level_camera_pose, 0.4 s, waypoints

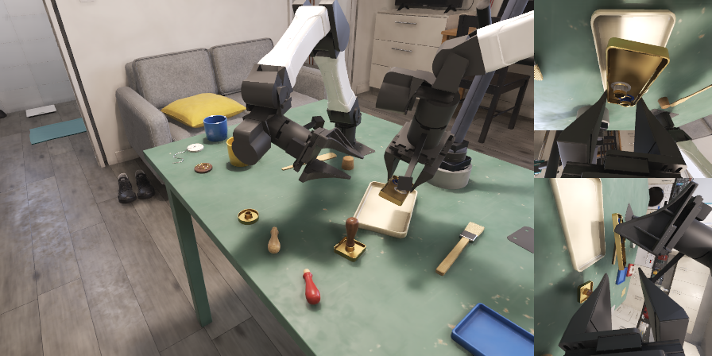R 150 329 592, 81 40 -44, 45 -89 4, 45. L 251 370 587, 4 91 40, -78 -22 58, 45. Camera 450, -3 51 86, 100 5 0
R538582398581540456545411504045 L563593397504591540422478558045

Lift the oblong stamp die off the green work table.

R541582396583540460545411506045 L567592396506592539427477564035
